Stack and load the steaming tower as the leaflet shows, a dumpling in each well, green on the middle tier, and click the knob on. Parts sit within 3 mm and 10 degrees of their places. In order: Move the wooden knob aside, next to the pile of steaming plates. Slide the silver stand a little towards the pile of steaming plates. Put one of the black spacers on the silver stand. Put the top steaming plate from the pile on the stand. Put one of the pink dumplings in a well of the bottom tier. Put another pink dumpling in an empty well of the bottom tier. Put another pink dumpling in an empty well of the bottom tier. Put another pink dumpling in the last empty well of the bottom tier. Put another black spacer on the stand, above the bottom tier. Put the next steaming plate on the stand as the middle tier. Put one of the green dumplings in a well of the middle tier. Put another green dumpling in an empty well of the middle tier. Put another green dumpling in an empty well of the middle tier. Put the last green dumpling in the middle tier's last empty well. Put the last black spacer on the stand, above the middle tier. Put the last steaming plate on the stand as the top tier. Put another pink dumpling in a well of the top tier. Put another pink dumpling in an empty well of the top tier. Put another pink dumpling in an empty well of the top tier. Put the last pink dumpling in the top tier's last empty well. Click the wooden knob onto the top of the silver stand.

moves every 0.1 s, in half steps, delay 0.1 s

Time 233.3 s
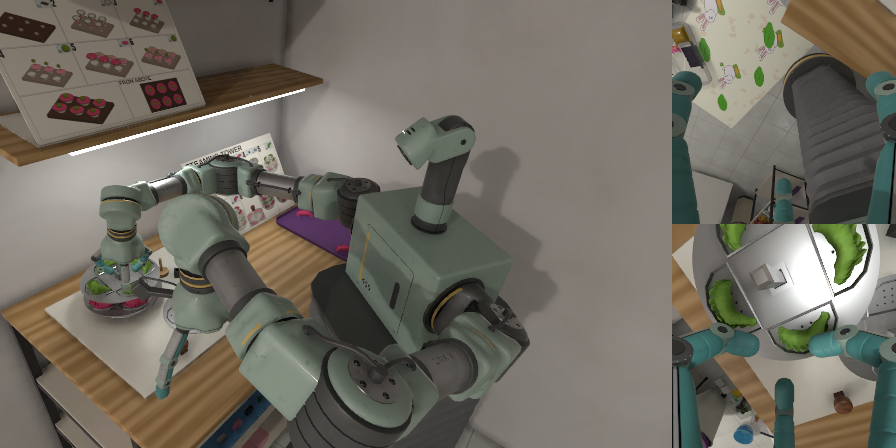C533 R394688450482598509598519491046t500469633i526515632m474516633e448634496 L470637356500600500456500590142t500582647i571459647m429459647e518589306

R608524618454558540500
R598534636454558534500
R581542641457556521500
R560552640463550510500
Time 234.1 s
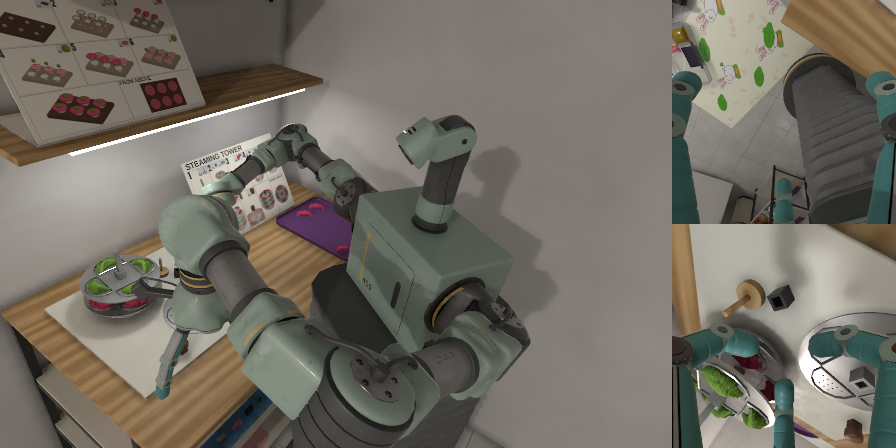C533 R417705491458590490568524430046t500469633i527516632m474516633e489623541 L470637356500600500456500590142t500582647i571459647m429459647e518589306

R496538530
R497522512497502499500
hold
hold
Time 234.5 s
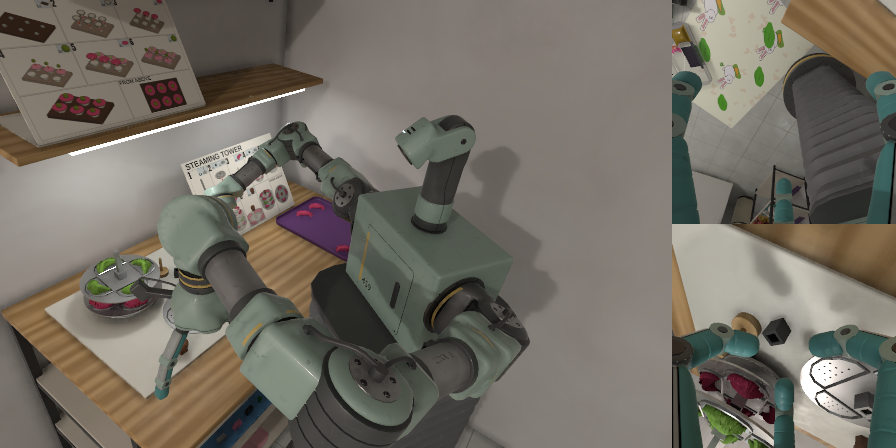C533 R416710495459591489566521428046t500469633i527516632m474516633e489623541 L470637356500600500456500590142t500582647i571459647m429459647e518589306

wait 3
R501496497
hold
R501496497
hold
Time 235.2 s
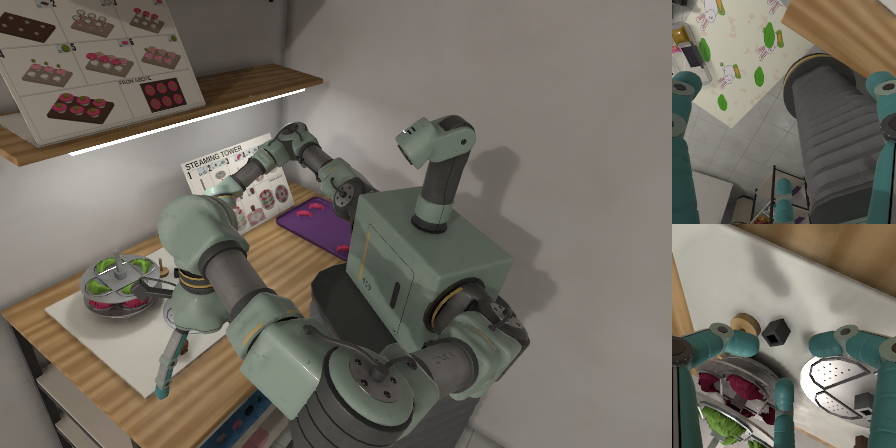C533 R416710494459591489566521428046t500469633i527516632m474516633e488624541 L470637356500600500456500590142t500582647i571459647m429459647e518589306

R502496499
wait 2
Rt500512501i494496503m506496503
hold
Ri494496503m506496503
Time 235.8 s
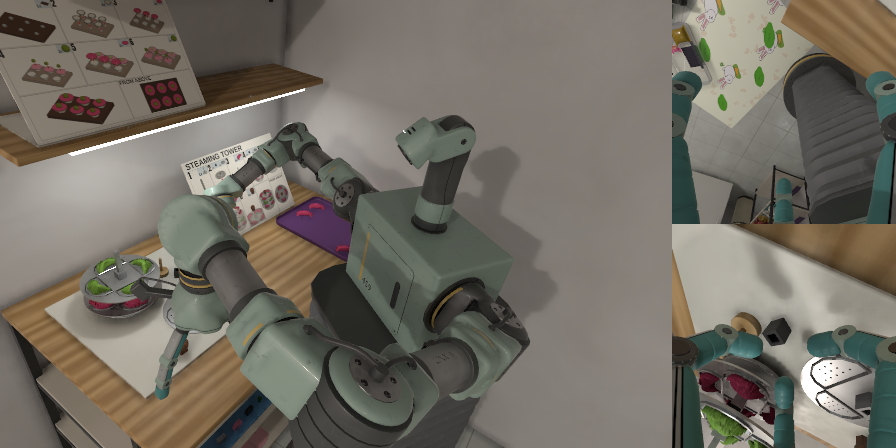C533 R416710494459591489566521428038t500476634i524514634m476514635e488624541 L470637356500600500456500590142t500582647i571459647m429459647e518589306

Rt500503501i493496503m506496503
Ri493496502m503498503
Ri493496502m501500503
Rt500500501i493496501m498501504
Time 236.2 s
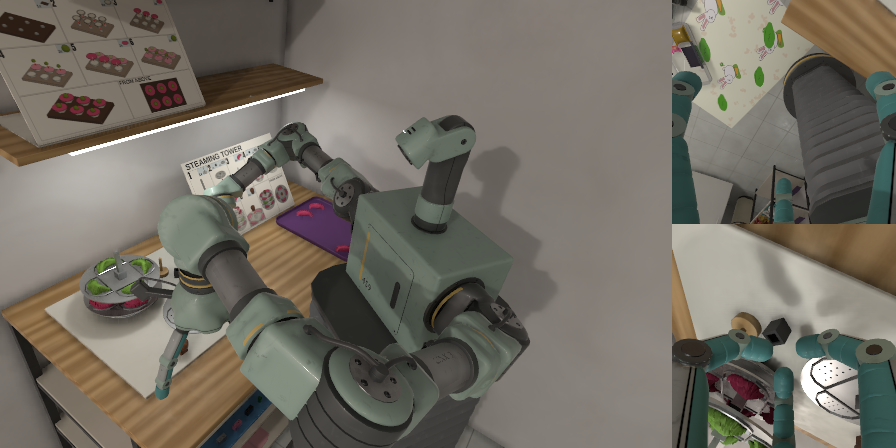C533 R416710494459591489566521428024t500481635i516509638m482511639e488624541 L470637356500600500456500590142t500582647i571459647m429459647e518589306

Ri493496501m497502504
Rt500499502i493496501m496502504
Ri493496501m496502504
Ri493496500m496502503
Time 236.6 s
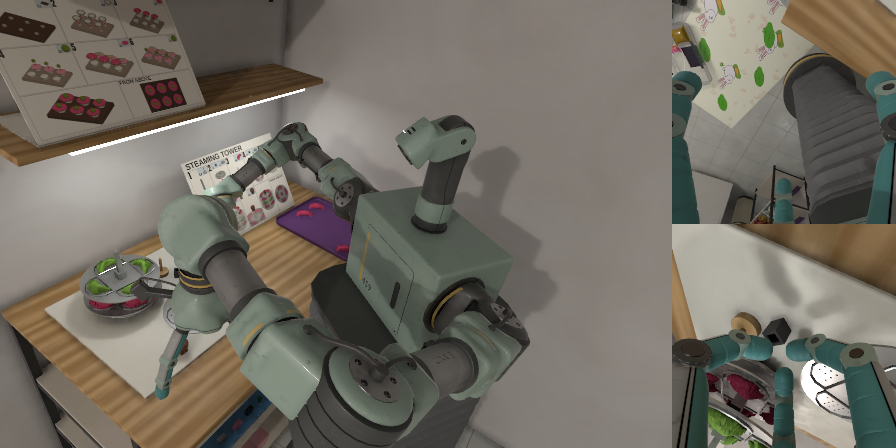C533 R416710494459591489566521428021t500481636i509505640m478513644e488624541 L470637356500600500456500590142t500582647i571459647m429459647e518589306

Rt500499502i496498501m497502502
Rt500497503i499500502
Rt500495506i502501504
R497506497500502500500i501500502
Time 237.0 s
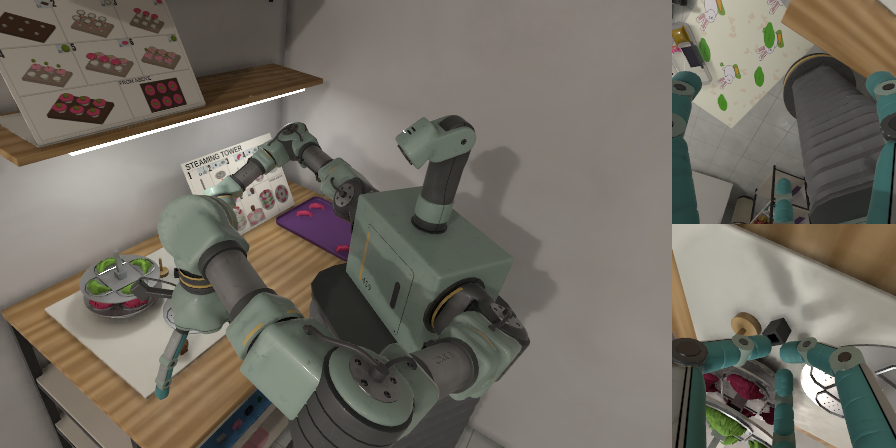C533 R416710494459591489566521428022t500478640i504503642m474515646e488624541 L470637356500600500456500590142t500582647i571459647m429459647e518589306

R487522495500504500500t500496504i501501502
R479536492500506500500t500495503i502501502
R479542492t500495503
R482534495i502501502
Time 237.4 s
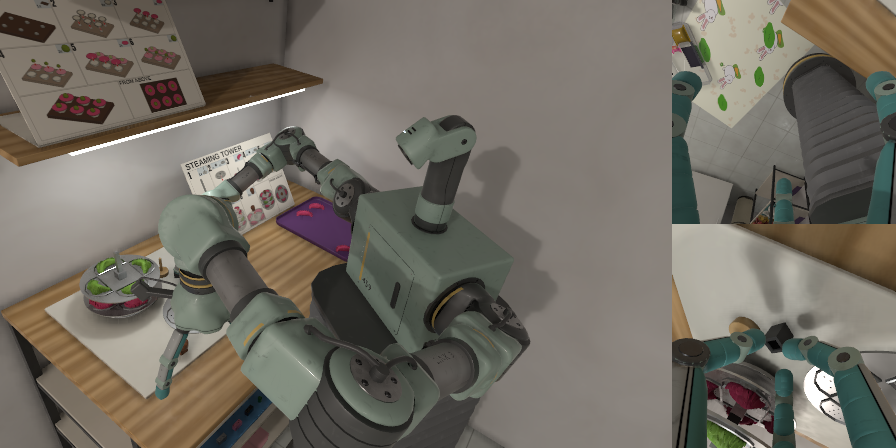C533 R413715494459591490564521426029t500471646i507504645m474515646e486629539 L470637356500600500456500590142t500582647i571459647m429459647e518589306

R491520495
hold
hold
hold
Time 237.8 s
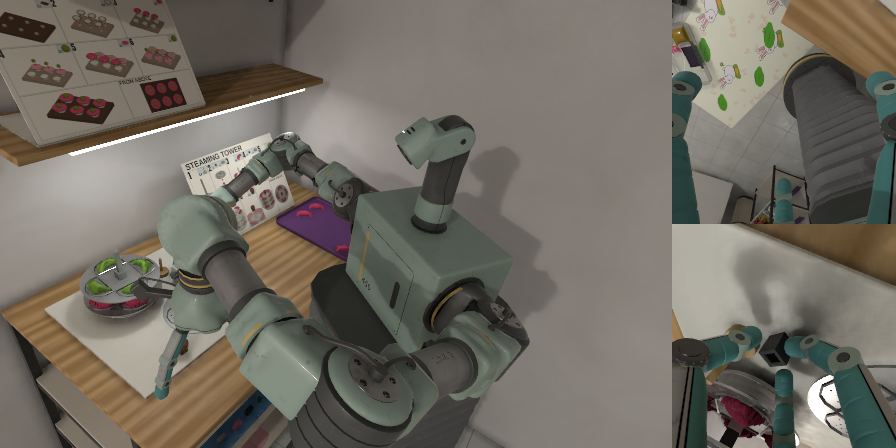C533 R411718493459591490564521426031t500470647i508505646m474515646e484631538 L470637356500600500456500590142t500582647i571459647m429459647e518589306

hold
Rt500506501m503498501
hold
Rt500507500m503498501
Rt500507499m504498501
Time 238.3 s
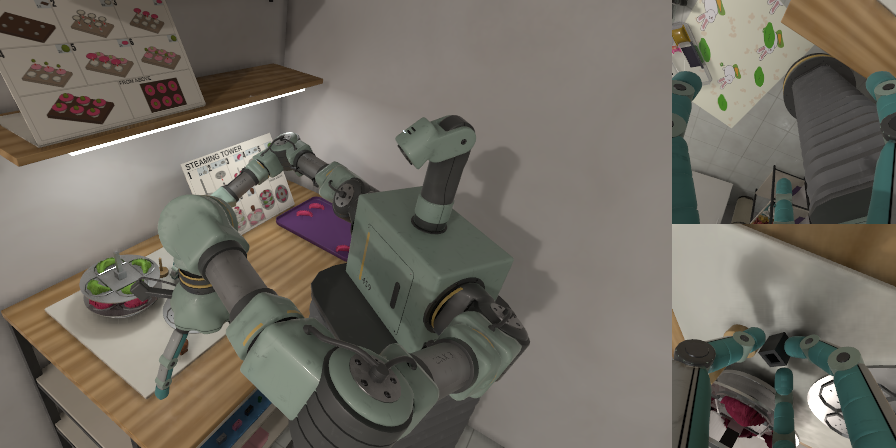C533 R411718493459591490564521426026t500474648i508505646m476514647e484631538 L470637356500600500456500590142t500582647i571459647m429459647e518589306

hold
Rm504498500
Rm504498501
Rm504498501
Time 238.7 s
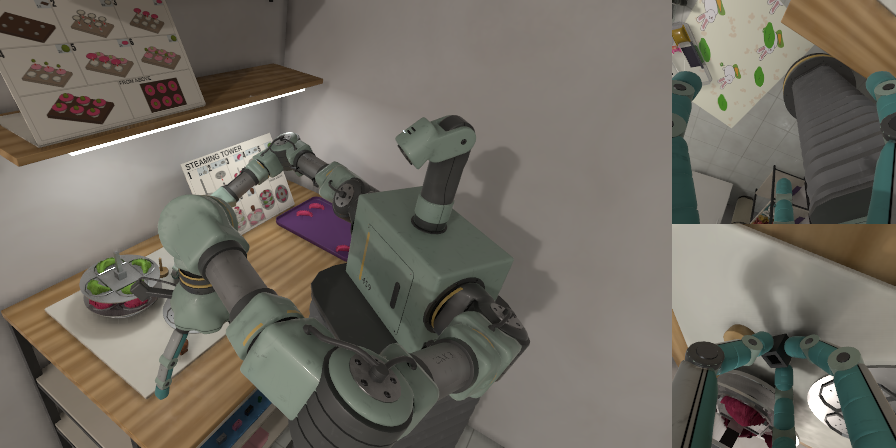C533 R412718493459591490564521426019t500481647i508505646m480512648e484631538 L470637356500600500456500590142t500582647i571459647m429459647e518589306

Rm504498500
Rm505497499
Rm505496499
hold
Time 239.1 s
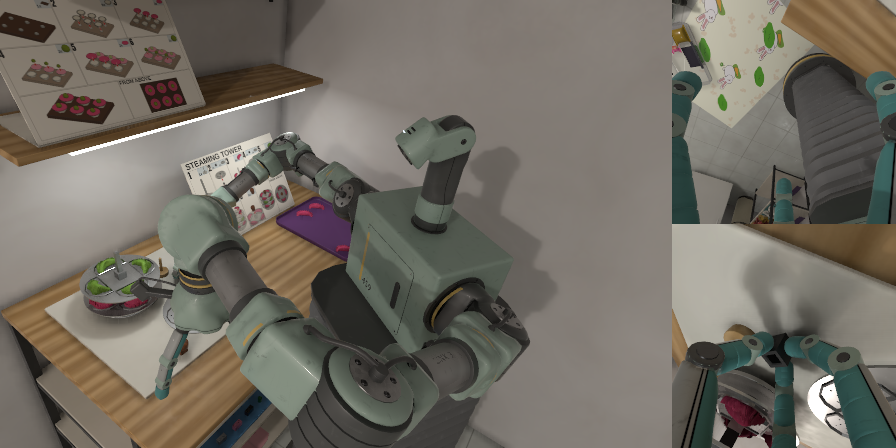C533 R411718493459591490564521426017t500481647i508505646m483510649e484631538 L470637356500600500456500590142t500582647i571459647m429459647e518589306

hold
R502476499t500502499
R500450496500502500500t500503498
R490414483500510500500t500504498
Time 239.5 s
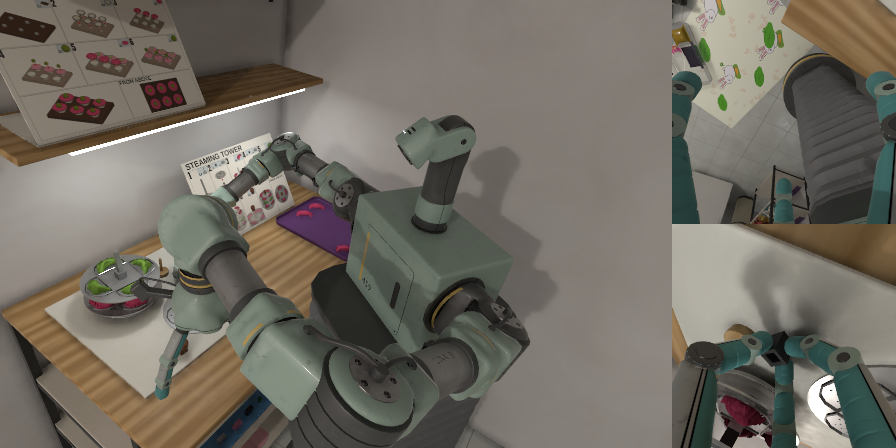C533 R412718493459591490564521426016t500480647i508505646m485509649e484631538 L470637356500600500456500590142t500582647i571459647m429459647e518589306

R480388465500522500500
R465370446500538500500
R453364429500552500500
R443364416500564500500e405550420
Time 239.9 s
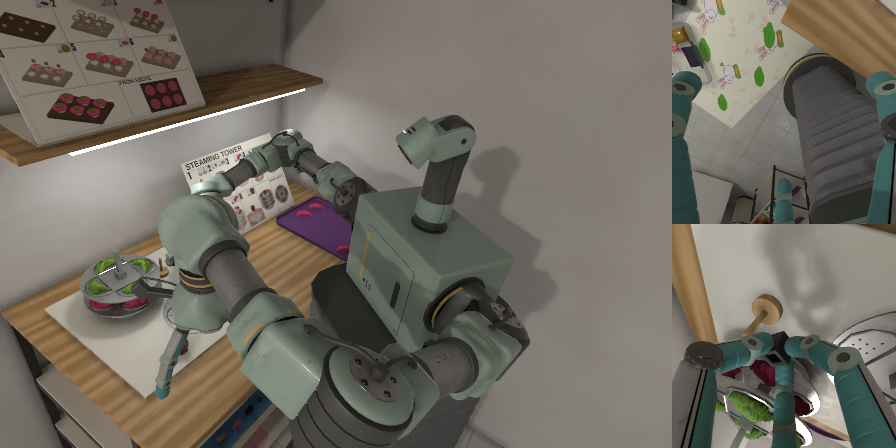C533 R408702489458591494556521420015t500481646i508505646m485510649e483629538 L470637356500600500456500590142t500582647i571459647m429459647e518589306

R437370408500570500500e384540392
R436382406502570499500
R440394409502568499500
R443414412502562499500
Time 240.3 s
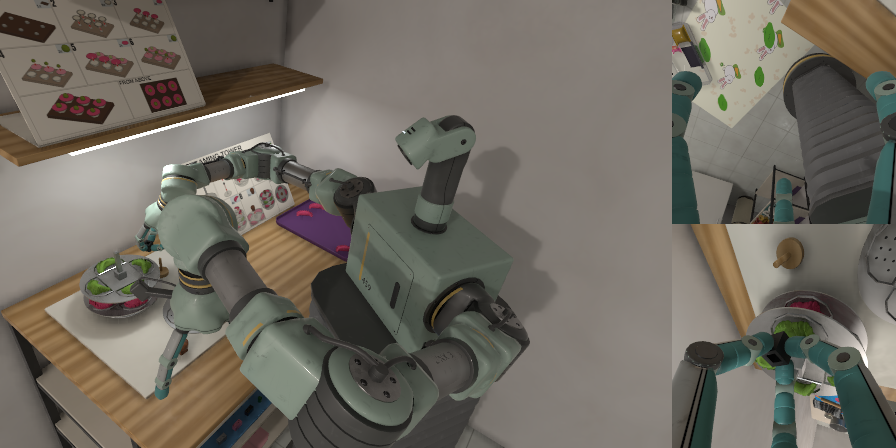C533 R398682476459591509524521405015t500481646i508505646m485510649e467636524 L470637356500600500456500590142t500582647i571459647m429459647e518589306

R445434417501556502500
R455464433501544502500e436448397
R468494453501528502500e462468429
R484512474501516502500e479486459
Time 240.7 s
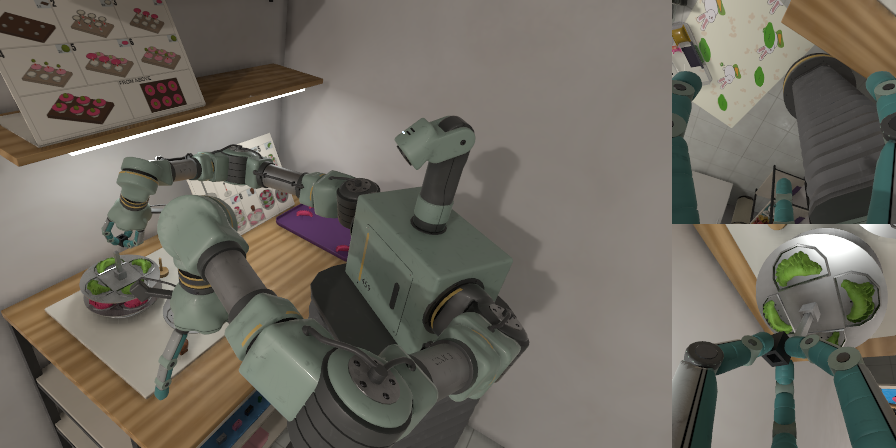C533 R388670463465591522492521402015t500481646i508505646m485510649e452630504 L470637356500600500456500590142t500582647i571459647m429459647e518589306

R495512489
hold
hold
hold
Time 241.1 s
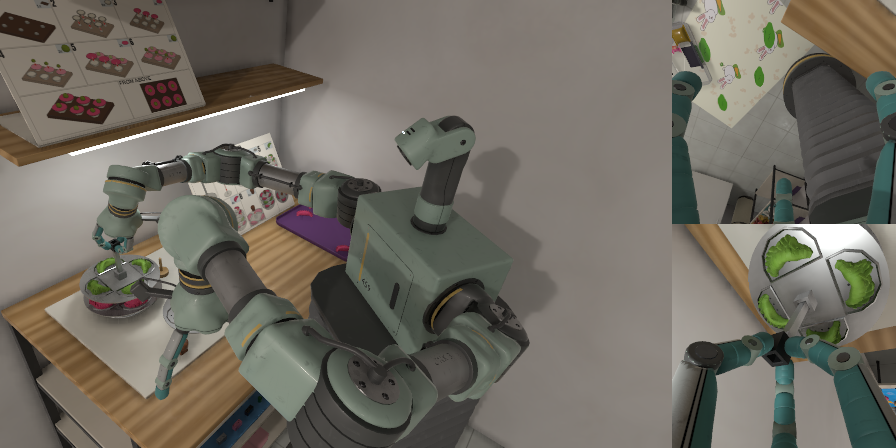C533 R385672460466591525485521403015t500481646i508505646m485510649e450628500 L470637356500600500456500590142t500582647i571459647m429459647e518589306

hold
hold
hold
R502496499495502502500
R503498501486504504500e505502511
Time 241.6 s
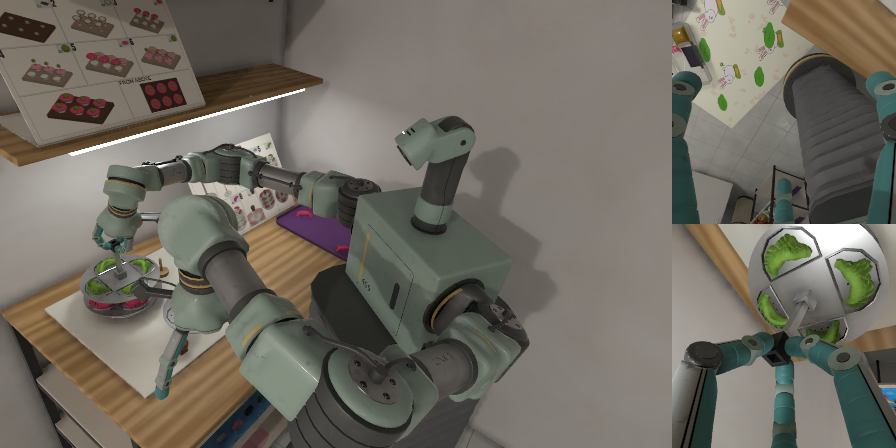C533 R385672460466591525485521403015t500481646i508505646m485510649e450628500 L470637356500600500456500590142t500582647i571459647m429459647e518589306

R503500501484506503500
R505504502e504500509
R504508500494502501500e502498504
R504512498e500496500
